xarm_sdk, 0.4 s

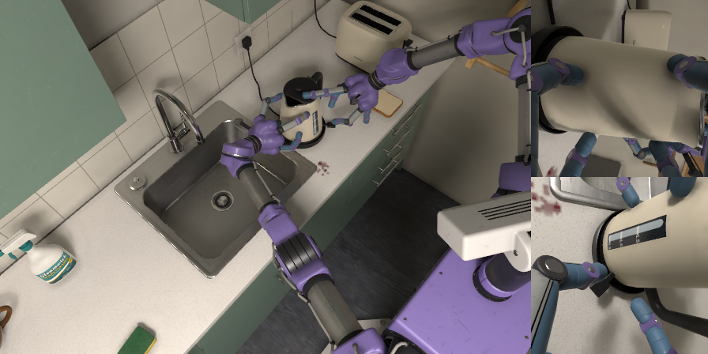R 658 -386 115, 46 43 -77, 76 -64 9, 48, tips 0 -34 179, 153 1 151, 0 34 179, -146 0 158. L 745 -255 127, 4 -96 -28, 72 -17 67, 124, tips 0 84 179, 68 0 179, -1 -59 179, -73 -2 179. Camera 116 409 1262, 40 -33 -85, -72 -69 -7
right.set_servo_cartesian([658.3, -386.4, 115.1, 173.3, -38.9, 53.9])
right.set_gripper_position(209)
right.move_thumb(0.0, -33.8, 178.9)
right.move_index(152.8, 0.8, 150.6)
right.move_middle(0.0, 33.8, 178.7)
right.move_ring(-145.7, 0.0, 157.9)
left.set_servo_cartesian([745.1, -254.9, 127.4, 112.7, 43.1, 18.4])
left.set_gripper_position(539)
left.move_thumb(0.0, 84.4, 178.9)
left.move_index(68.1, 0.0, 179.0)
left.move_middle(-0.7, -59.1, 179.0)
left.move_ring(-73.2, -1.9, 178.6)

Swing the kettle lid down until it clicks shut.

right.set_servo_cartesian([659.7, -398.2, 137.7, 172.5, -45.2, 51.8])
right.move_thumb(0.0, -33.4, 178.9)
right.move_index(144.2, -1.5, 158.9)
right.move_middle(-0.1, 34.5, 178.7)
right.move_ring(-145.8, 0.0, 158.0)
left.set_servo_cartesian([744.5, -256.1, 126.5, 112.7, 42.9, 18.2])
left.set_gripper_position(475)
left.move_thumb(0.0, 79.9, 179.4)
left.move_index(66.2, -0.7, 178.8)
left.move_middle(0.3, -56.5, 178.7)
left.move_ring(-70.5, -0.7, 178.4)
